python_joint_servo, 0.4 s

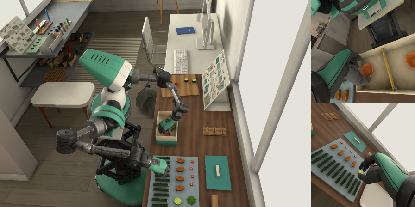R joints 51 131 -48 122 126 -43 -16, 364 -453 1057, 0 0 -100, 98 18 0, 11, tips 15 33 125, 24 60 125, 6 60 125, -10 40 66, -21 39 60. L joints 89 7 -82 80 118 -94 -87, 368 -92 956, 1 -1 -100, 95 32 1, 36, tips 15 -11 125, 15 -82 126, 7 -43 74, -10 -40 66, -21 -39 60. Torso joints 244. Base. Camera 486 -1142 2214, -12 72 -69, 99 9 -7
right.servo_j([0.897, 2.282, -0.830, 2.128, 2.195, -0.751, -0.275])
right.gripper.move(0.011)
right.move_thumb(0.015, 0.033, 0.125)
right.move_index(0.024, 0.060, 0.125)
right.move_middle(0.006, 0.060, 0.125)
right.move_ring(-0.010, 0.040, 0.066)
right.move_little(-0.021, 0.039, 0.060)
left.servo_j([1.558, 0.130, -1.430, 1.393, 2.052, -1.634, -1.517])
left.gripper.move(0.036)
left.move_thumb(0.015, -0.011, 0.125)
left.move_index(0.015, -0.082, 0.126)
left.move_middle(0.007, -0.043, 0.074)
left.move_ring(-0.010, -0.040, 0.066)
left.move_little(-0.021, -0.039, 0.060)
torso.move(0.244)
base.move(0.000, 0.000, 0.000)

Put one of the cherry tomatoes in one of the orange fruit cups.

right.servo_j([0.896, 2.280, -0.832, 2.128, 2.193, -0.748, -0.275])
right.gripper.move(0.012)
right.move_little(-0.021, 0.039, 0.059)
left.servo_j([1.575, 0.462, -1.372, 1.657, 2.108, -1.596, -1.367])
left.gripper.move(0.025)
left.move_thumb(0.015, -0.019, 0.125)
left.move_index(0.015, -0.074, 0.126)
torso.move(0.245)
